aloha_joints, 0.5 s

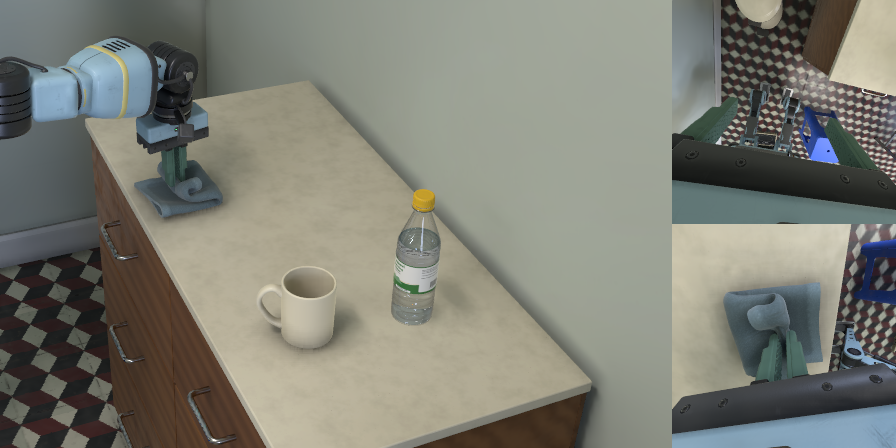R joints -17 102 43 107 96 -80 -75, 451 -471 43, 1 0 -100, -98 -18 -1, 8. L joints 153 14 -81 103 -57 98 -86, 366 -1 277, 0 0 -100, 0 -100 0, 110. Torso joints 321. Camera -37 -2034 1068, 38 73 -56, 90 -43 5
[2.674, 0.239, -1.411, 1.792, -0.998, 1.712, -1.504, 1.00, -0.292, 1.784, 0.751, 1.861, 1.667, -1.402, -1.314, 0.07, 0.321]

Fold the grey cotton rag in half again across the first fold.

[2.674, 0.239, -1.412, 1.792, -0.998, 1.712, -1.504, 1.00, -0.294, 1.771, 0.743, 1.872, 1.656, -1.396, -1.313, 0.21, 0.321]
